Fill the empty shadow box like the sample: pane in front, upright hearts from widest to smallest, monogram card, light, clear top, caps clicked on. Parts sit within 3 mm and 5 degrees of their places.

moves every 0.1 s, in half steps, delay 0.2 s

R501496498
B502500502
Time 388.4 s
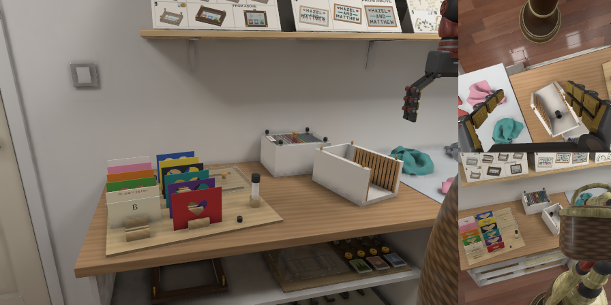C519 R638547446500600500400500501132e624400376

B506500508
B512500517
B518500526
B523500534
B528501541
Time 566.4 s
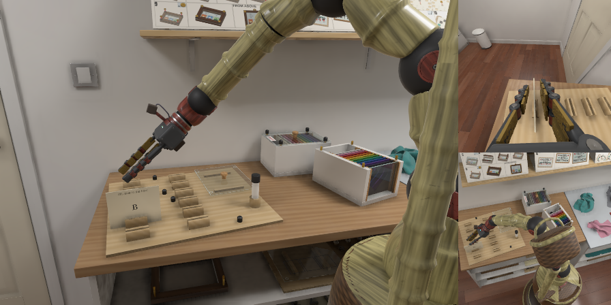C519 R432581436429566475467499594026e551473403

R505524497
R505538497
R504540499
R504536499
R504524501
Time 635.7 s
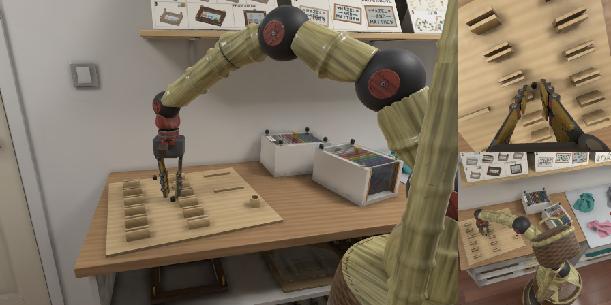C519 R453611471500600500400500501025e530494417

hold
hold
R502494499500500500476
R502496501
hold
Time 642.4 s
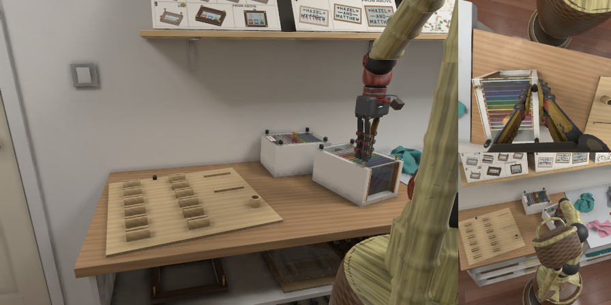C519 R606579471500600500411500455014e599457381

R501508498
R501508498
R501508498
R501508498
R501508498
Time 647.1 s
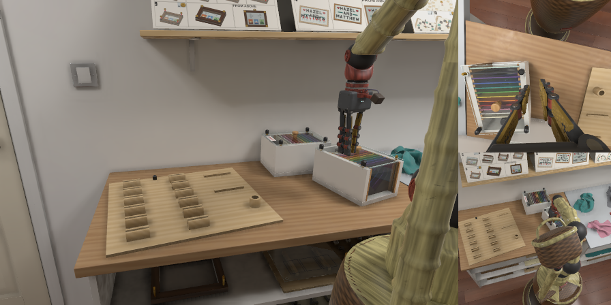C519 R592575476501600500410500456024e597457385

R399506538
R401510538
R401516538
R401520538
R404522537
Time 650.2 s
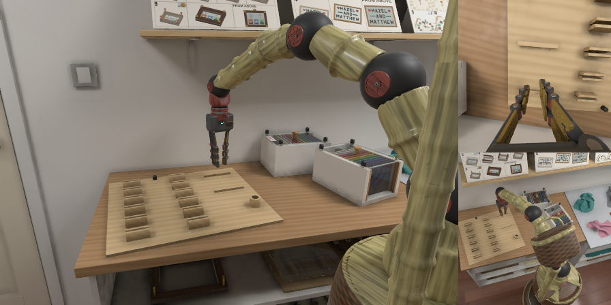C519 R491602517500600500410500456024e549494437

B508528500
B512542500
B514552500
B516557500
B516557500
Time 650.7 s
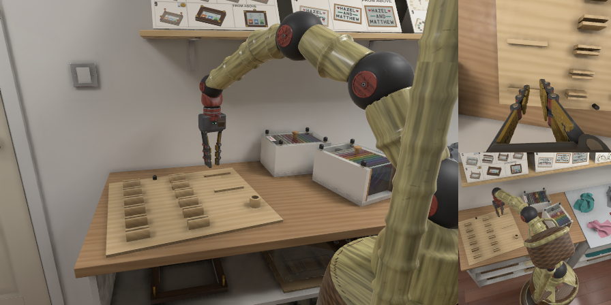C519 R481602515499600500410499456024e538494435

B515552500
B512543500
B508531500
B504516500
hold
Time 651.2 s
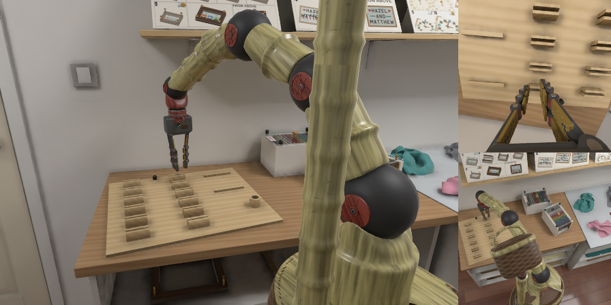C519 R452602508500600500410500456024e511494428

hold
hold
hold
hold
hold
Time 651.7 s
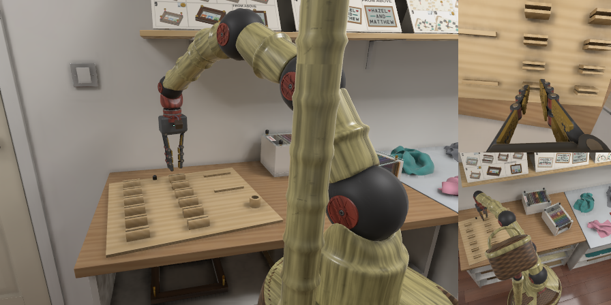C519 R450602507500600500410499456024e507494427

hold
R488500505500498500503
R468504512
R443510520500496500500
R431512527501494502500
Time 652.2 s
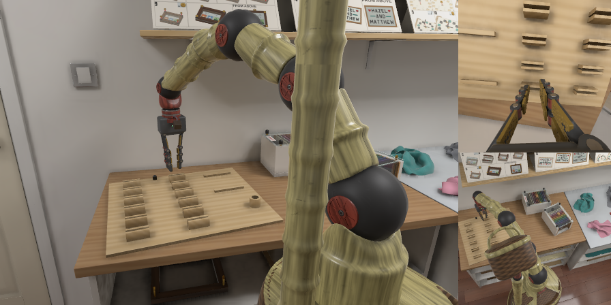C519 R448602507500600500410500455024e506495428

R431512527501494502500
R438508523501496502500
R457508516501496502500
R477510508
R493506502
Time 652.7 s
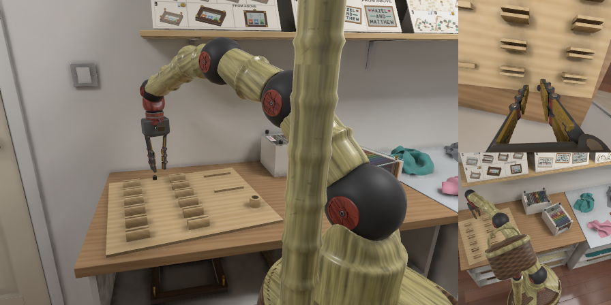C519 R431605514500600500412500452027e496509434

hold
hold
hold
hold
hold
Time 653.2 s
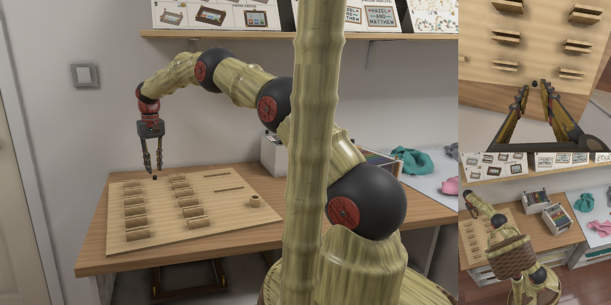C519 R428607515499600500413499451027e494513435

R504512499500500500497
R504526499
R505534497
R502528499
R502514499
R502502499
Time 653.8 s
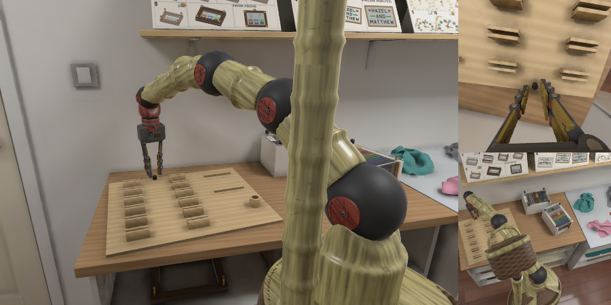C519 R428612515499600500413499451025e493515436

hold
R503496497500500500476
hold
hold
hold
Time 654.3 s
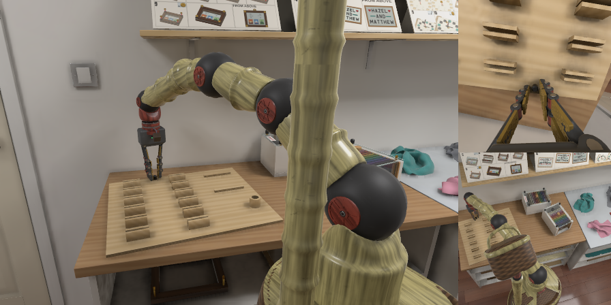C519 R428615515499600500413499451020e493516436

R504496499
hold
hold
hold
hold
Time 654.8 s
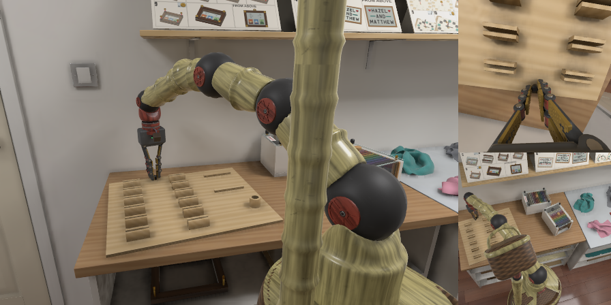C519 R428615515499600500413499451014e493516436

hold
hold
hold
R503494497
hold
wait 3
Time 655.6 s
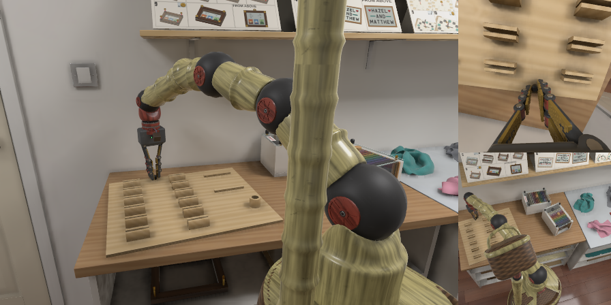C519 R428614515499600500413499451014e493516436

R502472499
R509446498
R536430491500504500500
R569440483500508500500
R595456477500510500500
R606470476498512499500
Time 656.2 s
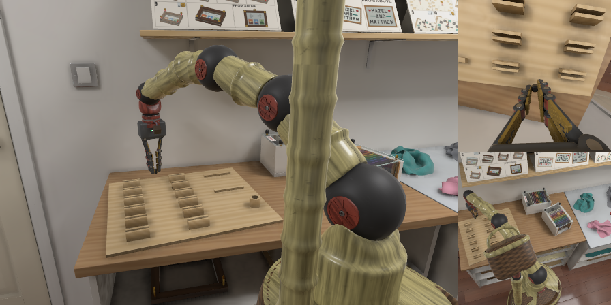C519 R430606515499600500413500452014e495510434

R608478472498512499500
R608480474499512498500
R610478475499512498500
R610480475499512498500
R610480475499512498500
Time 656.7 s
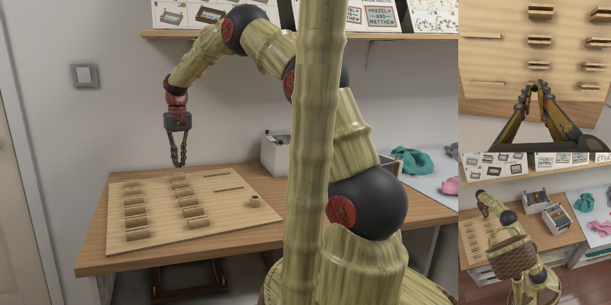C519 R456599508498600501408499461014e512490426

R608478474499512498500
R608478474498512499500
R608478474498512499500
R610480473499512498500
R610478475501512498500
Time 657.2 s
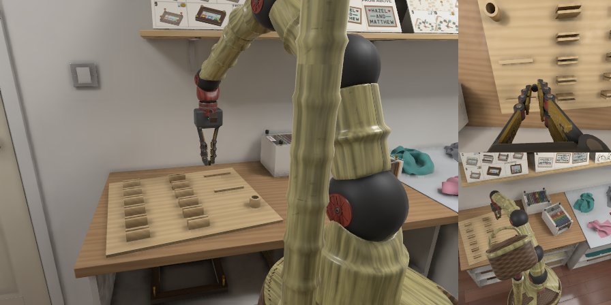C519 R484594502499600501404499471014e527477417

R608480474499510498500
R608480474499510498500
R607480476499512498500
R607478476501512498500
R608478474499512498500
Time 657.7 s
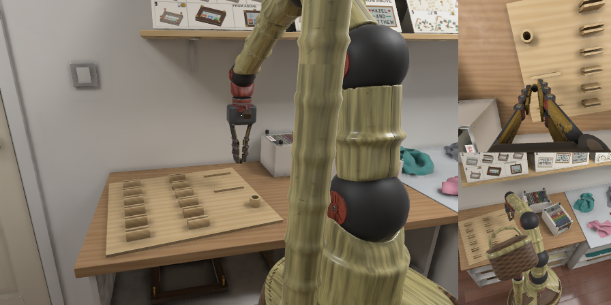C519 R512590495499600500402499481014e541469407

R608480472499512498500
R608480474499512498500
R607480476501512498500
R607480476499512498500
R609480477499514498500
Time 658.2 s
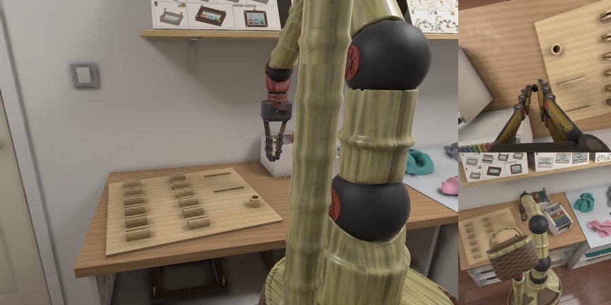C519 R540585488499600500400499492014e552464398

R611480479499514498500
R610482483501516498500
R609484487499514498500
R610484491499512498500
R611486496499510498500
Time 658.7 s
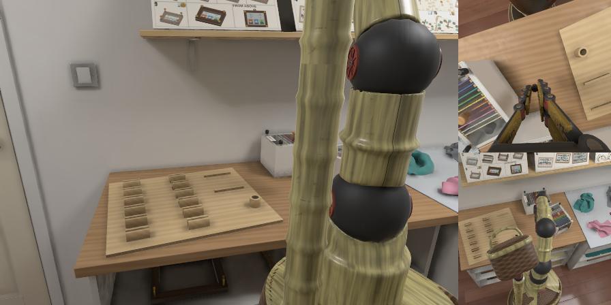C519 R568581483499600500400499504014e560461391

R614488501501512498500
R612490505501512498500
R612490506501512498500
R611492510499512496500
R610494514499512496500
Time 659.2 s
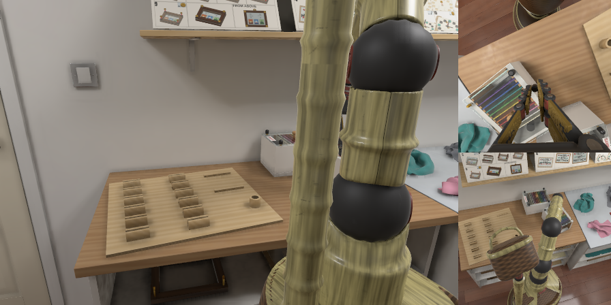C519 R597578482498600500401498515014e568462393

R609494516501512498500
R611494517501512498500
R608494516501512498500
R595496515501512498500
R570500510501510496500
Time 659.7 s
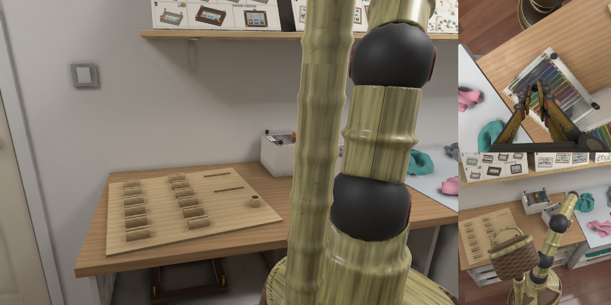C519 R625577486499600500403499526014e580467401

R544504505
R518502501501502498500
hold
hold
hold
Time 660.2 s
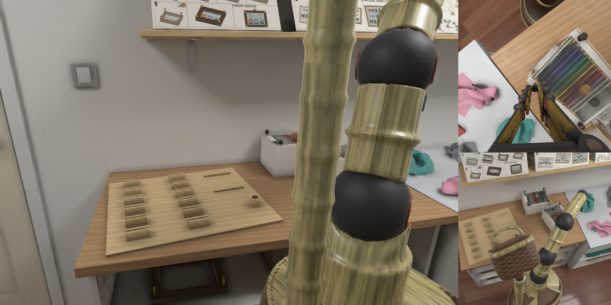C519 R642578488500600499405500532013e588471407

R501498498
hold
R498498499
R496498499
R497498497
